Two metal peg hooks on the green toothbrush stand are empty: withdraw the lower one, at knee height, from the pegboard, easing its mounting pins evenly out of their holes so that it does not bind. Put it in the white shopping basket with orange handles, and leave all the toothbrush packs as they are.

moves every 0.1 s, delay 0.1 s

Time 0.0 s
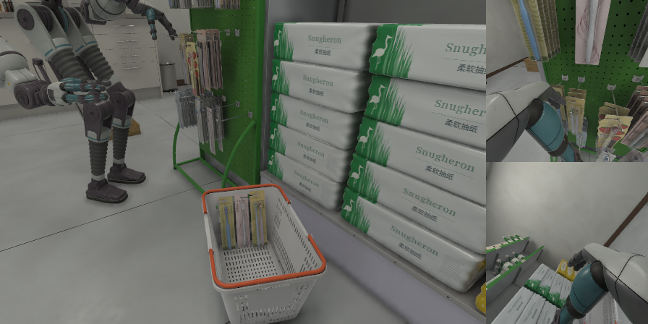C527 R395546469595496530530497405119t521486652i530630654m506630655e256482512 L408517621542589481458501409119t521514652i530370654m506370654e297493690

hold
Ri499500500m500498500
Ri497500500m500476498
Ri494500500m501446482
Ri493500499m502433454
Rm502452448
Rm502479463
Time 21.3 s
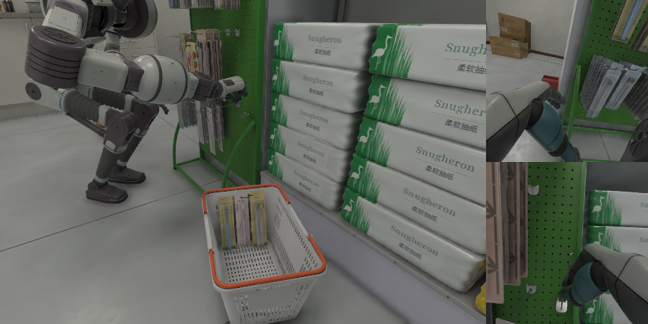C527 R493577556518571568585454526000t522546654i525565655m509556581e387520431 L374625660556572458435506424119t521514652i530370654m506370654e296513740

R477501480
R474501477
R475501477
R479500480t500508498
R484500486
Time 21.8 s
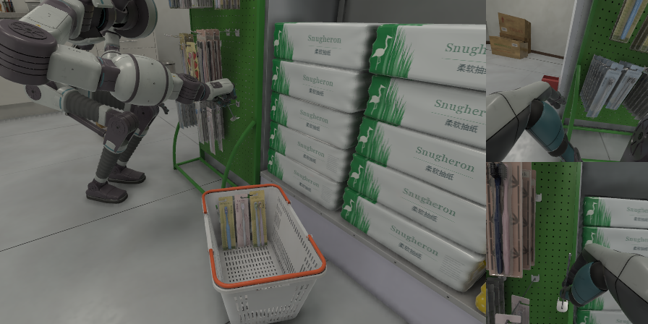C527 R481578545518572567585454527000t522546654i525565655m509556581e372517427 L374624660556572458435506424119t521514652i530370654m506370654e296513740

R490500491
R494501496
hold
hold
hold
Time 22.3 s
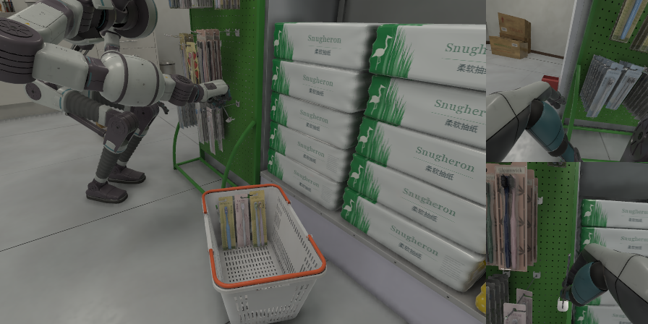C527 R478578542518572567585454527000t522546654i525565655m509556581e368517426 L374625660556572458435506425119t521514652i530370654m506370654e296513740

R502501496499501501500
R503503490498502502500
R505506483497504504500
R506509478496506505500
R509511473495508506500
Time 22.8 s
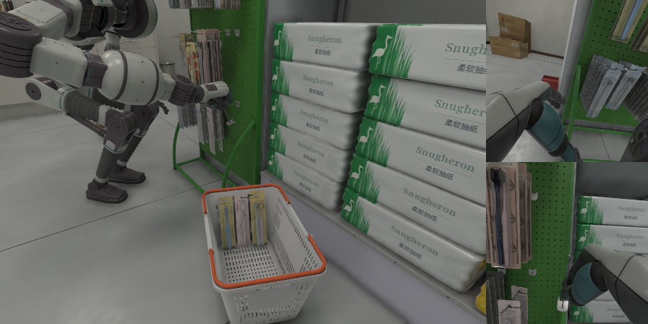C527 R480580536518575564588459524000t522546654i525565655m509556581e368511425 L374624660556572458435506424119t521514652i530370654m506370654e296513740

R509513468493509506500
R511514463492510507500
R512516459491511508500e507472499
R514517456491511510500e508476500
R514519454490512511500e511476501
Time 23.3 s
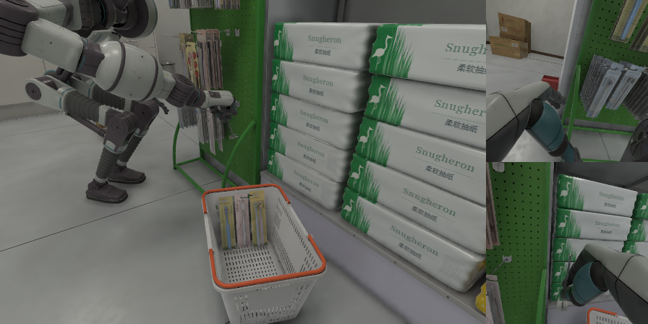C527 R486588517518585550596473512000t522546654i525565655m509556581e370499424 L374625660556572458435506424119t521514652i530370654m506370654e296513740

R515519452490513511500e514475502
R516519451489514510500e514483503
R516520451489514510500e510493502
R515521452489513511500e508505502
R516520451489513511500e508510502
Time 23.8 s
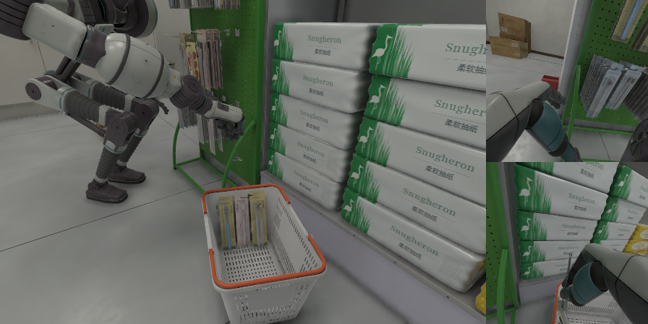C527 R493599492511594532599491492000t522546654i525565655m509556581e376493425 L374624660556572458435506424119t521514652i530370654m506370654e296513740

R516520451489513511500
R517520451489513510500
R517520451489514510500
R517521451489514510500e522510507
R517521451489513510500e524510508
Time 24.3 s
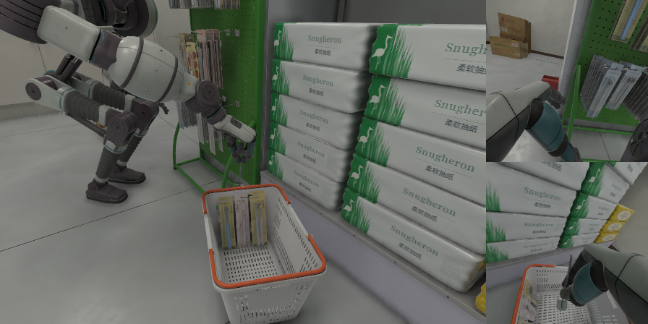C527 R501609466498599515595506470000t522546654i525565655m509556581e384496427 L374624660556572458435506425119t521514652i530370654m506370654e296513740

R516523453489513510500e531508511
R516524457489512509500e534506513
R514527463491510508500e532509514
R511531469492508506500e530513514
R508536476494507504500e527517514
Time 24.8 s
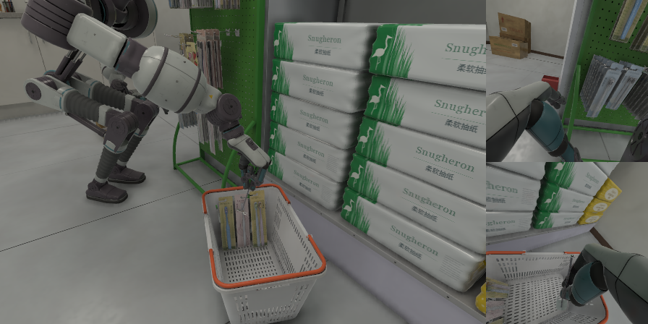C527 R507622445484599502586515451000t521546654i525565655m509556581e399500433 L374624660556572458435506425119t521514652i530370654m506370654e296513740

R506541484495505503500e524521514
R504544490e521523514
R502547496e518526513
R500548499e515528513
R499549501499500499500e514531514
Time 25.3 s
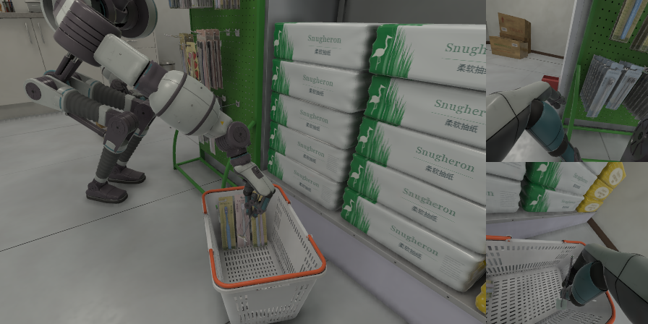C527 R509644439481598499583516447000t521546654i525565655m509556581e409511440 L374625660556572458435506424119t521514652i530370654m506370654e296513740

R500549501e514531516
R500550501e514533518
R499548501e513533518
R499544501
R500538501
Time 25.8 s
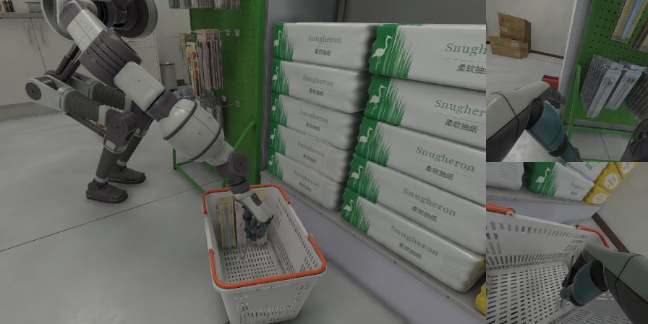C527 R508667439481598498583516447000t521546654i525565655m509556581e416527449 L374625660556572458435506424119t521514652i530370654m506370654e296513740

R500531501
R499524501
R499517501
R500511500
hold
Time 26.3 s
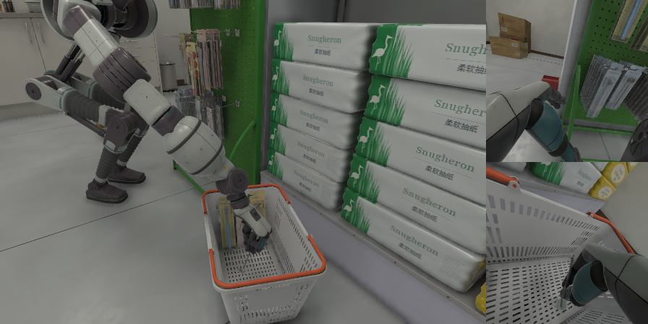C527 R508678439481598498583515447000t521546654i525565655m509556581e418536454 L374624660556572458435506424119t521514652i530370654m506370654e296513740

hold
hold
R500503501
R500507501e505503505
R499512500
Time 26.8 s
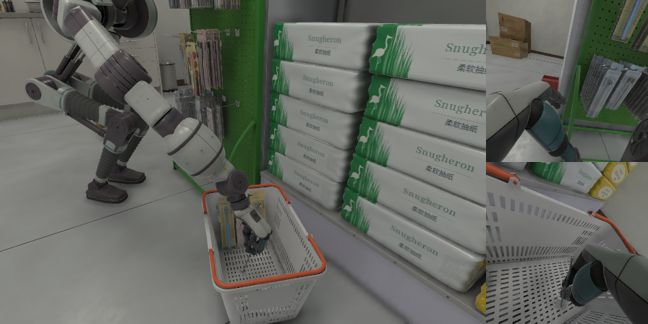C527 R508680440481598498583515447000t521546654i525565655m509556581e419537455 L374625660556572458435506424119t521514652i530370654m506370654e296513740

R500515499
R499520501500501501500
R501523504
R502524505
R503523508
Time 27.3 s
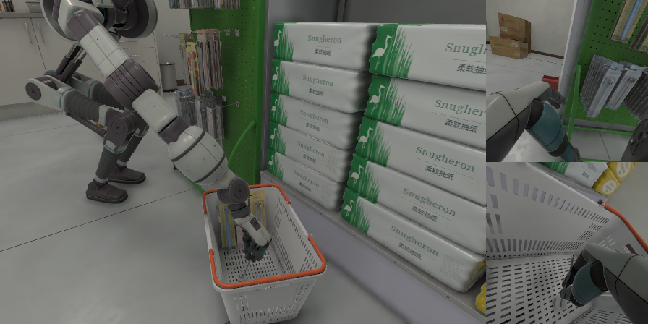C527 R508690440480598499583516446000t521546654i525565655m509556581e421546463 L374625660556572458435506424119t521514652i530370654m506370654e296513740

R505521510
R504521511
R505518511e508518523
R504518510e507517523
R504517510
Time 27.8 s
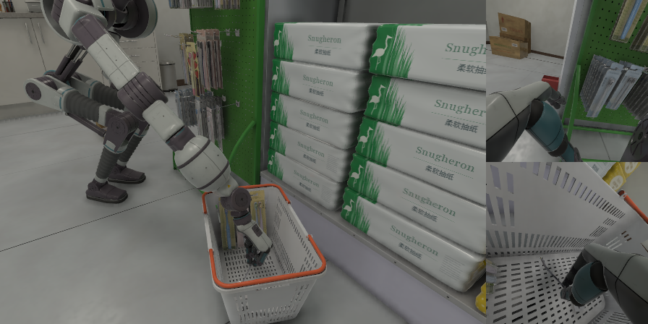C527 R510700446480598499583516446000t521546654i525565655m509556581e425555474 L374624660556572458435506424119t521514652i530370654m506370654e296513740

R501518508
R502515505
R501512504
R501509503
R500506502t503507498
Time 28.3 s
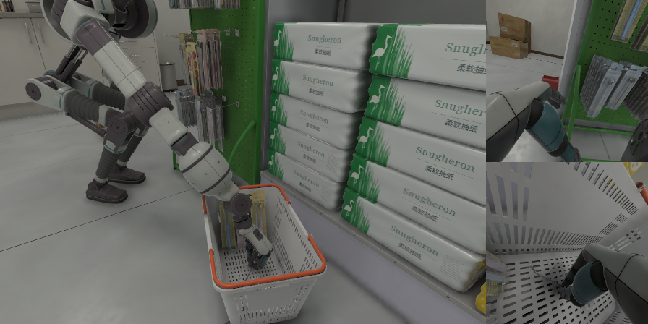C527 R511707449480598499583516446000t521546654i525565655m509556581e425564483 L374624660556572458435506424119t521514652i530370654m506370654e296513740

hold
R501501500
hold
hold
hold
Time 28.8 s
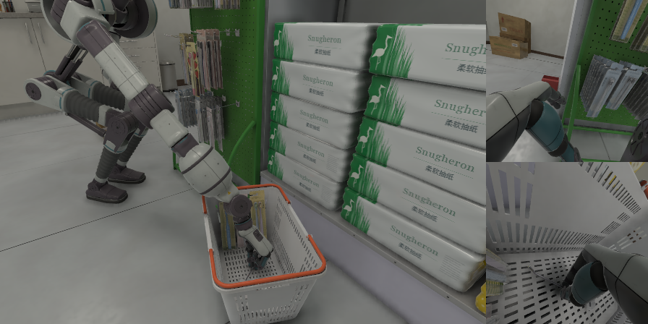C527 R511708449480598499583516446000t522546654i525565655m509556581e425566484 L374625660556572458435506424119t521514652i530370654m506370654e296513740

Rt501504499i500498500
Rt499500500i500501500
Rt500499500
hold
Rt501499500i500500501
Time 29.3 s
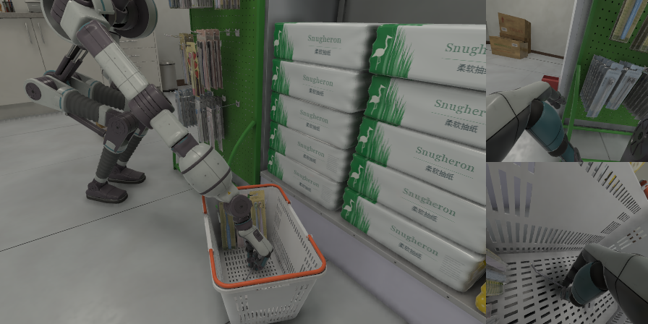C527 R511708449481598498583516446000t521544654i525567655m509556581e425566484 L374625660556572458435506424119t521514652i530370654m506370654e296513740

Rt501499500
Rt500495500i499504500m500500501
Rt500493500i499509500m500499506
Rt499491500i497517501m500500507
Rt499492499i498513499m500500507
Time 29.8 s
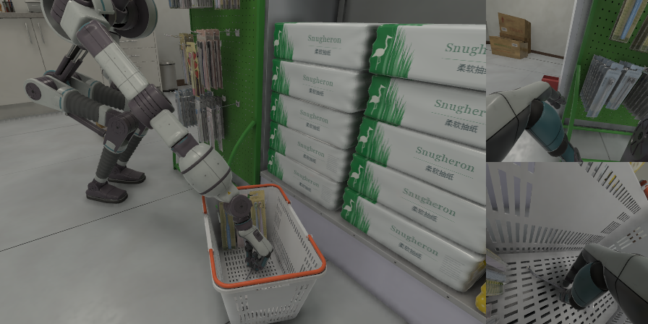C527 R511708449481598499583516446007t522538654i524575656m509555586e425565484 L374625660556572458435506424119t521514652i530370654m506370654e296513740

Rt500495500i499506499m500499506
Rt500499500m500500503
Rt500501500m500500502
Rt500502500m500500502
R500499500
R500496500
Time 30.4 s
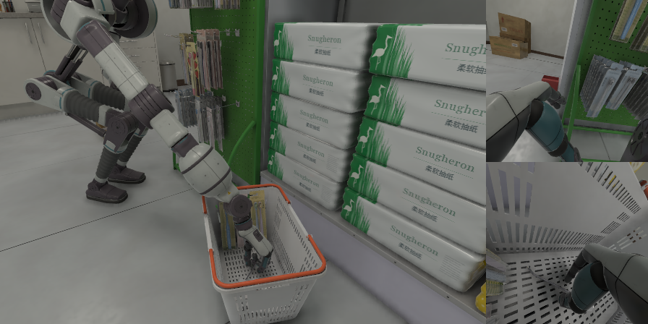C527 R511708449481598499583516446013t521535653i523581655m509554592e425565484 L374625660556572458435506424119t521514652i530370654m506370654e296513740

R500491499
R499487498
R499481498
R498473497e494472466
R499464496e492466462
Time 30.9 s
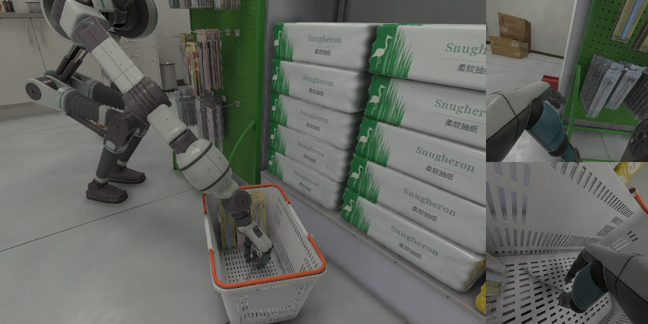C527 R510700448481598498583515446012t521535654i523581655m509554593e424556473 L374625660556572458435506425119t521514652i530370654m506370654e296513740

R499458496e491462461
R499454496e491459462
R498449495e489458463
R498446494e487457466
R498444494e486458469
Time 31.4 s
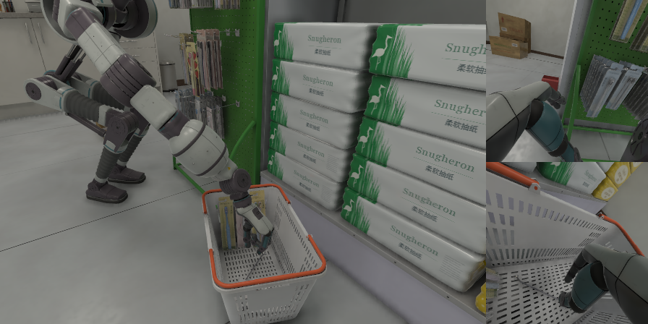C527 R510676445482598498583514446012t521535654i523581655m509554593e419535454 L374624660556571458435506424119t521514652i530370654m506370654e296513740

R498445494e485460472
R498444494e483462474
R498444494e483464477
R498444494e483465480
R499445494e484467483
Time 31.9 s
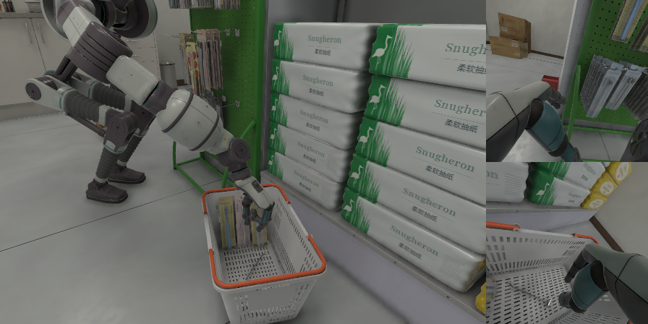C527 R509648442482598498583514446012t521535654i523581655m509554593e410516441 L374624660556571458435506424119t521514652i530370654m506370654e296513740

R499447494e484470485
R499452495
R499460496
R499470497
R499479498
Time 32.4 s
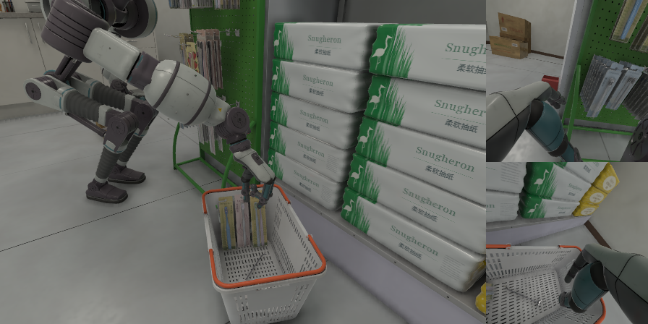C527 R509626440481598498583515446012t521535654i523581655m509554593e402505435 L374625660556571458435506424119t521514652i530370654m506370654e296513740

R500487499
R500494499500500501500
R500499500
hold
hold
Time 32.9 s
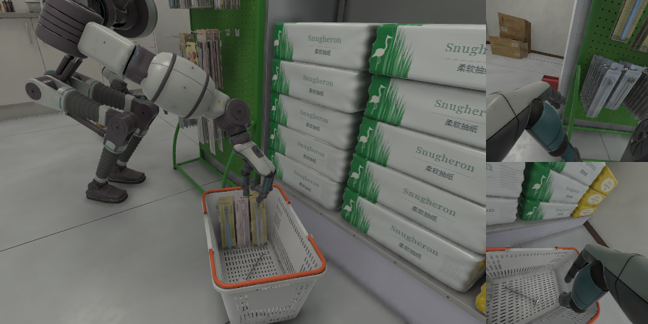C527 R509622440480598498583515446012t521535654i523581655m509554593e401504434 L374625660556572458435506424119t521514652i530370654m506370654e296513740

hold
hold
hold
hold
hold
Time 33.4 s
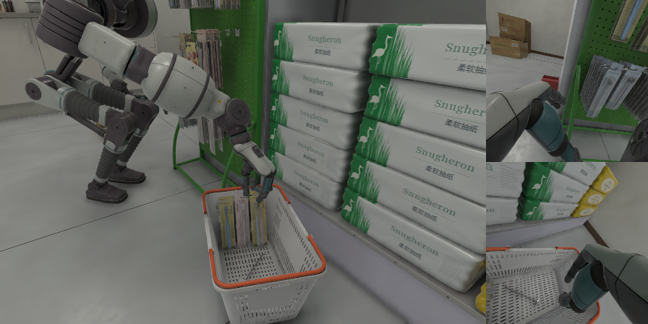C527 R509622440480598498583515446012t521535654i523581655m509554593e401504434 L374625660556572458435506424119t521514652i530370654m506370654e296513740

hold
hold
hold
hold
hold
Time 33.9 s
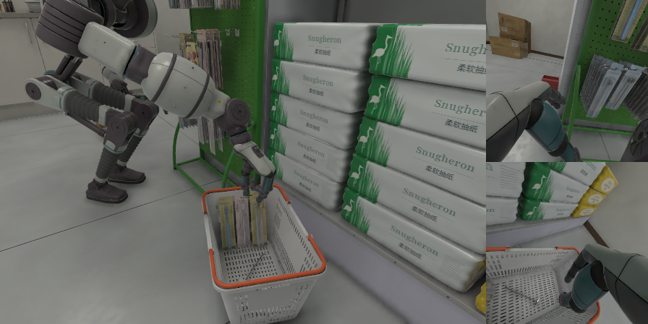C527 R509622440480598498583515446012t521535654i523581655m509554593e401504434 L374625660556572458435506424119t521514652i530370654m506370654e296513740

done
